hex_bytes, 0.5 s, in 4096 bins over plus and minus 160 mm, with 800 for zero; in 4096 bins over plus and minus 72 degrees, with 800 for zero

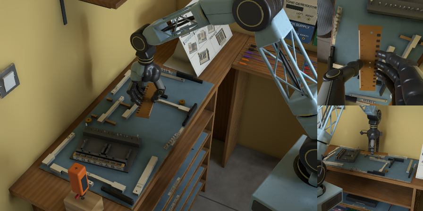R -50 1099 1282, 0 100 0, -98 0 22, 32, tips 0 -29 176, 30 26 178, 0 26 178, -30 26 178. Camera 1223, 0 67 75, 100 0 0

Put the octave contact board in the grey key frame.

CC7A37801800804C7DE36800800800800800800800800800800800800
